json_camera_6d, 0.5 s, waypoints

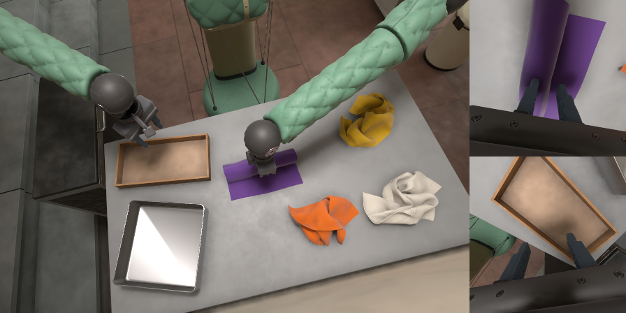R -249 -66 763, 10 35 93, -53 81 -25, 60. L 88 28 806, 11 34 93, 22 91 -36, 30. Base. Camera 830, -10 -35 -93
{"right": {"position": [-0.249, -0.066, 0.763], "rotation": [0.841, 0.468, -0.271, -0.531, 0.811, -0.247], "gripper": 0.060}, "left": {"position": [0.088, 0.028, 0.806], "rotation": [0.969, -0.245, -0.022, 0.221, 0.906, -0.361], "gripper": 0.030}, "base": [0.000, 0.000, 0.000]}

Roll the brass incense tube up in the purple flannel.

{"right": {"position": [-0.248, -0.066, 0.763], "rotation": [0.841, 0.468, -0.271, -0.531, 0.811, -0.247], "gripper": 0.060}, "left": {"position": [0.097, 0.063, 0.800], "rotation": [0.969, -0.246, -0.022, 0.221, 0.904, -0.366], "gripper": 0.030}, "base": [0.000, 0.000, 0.000]}
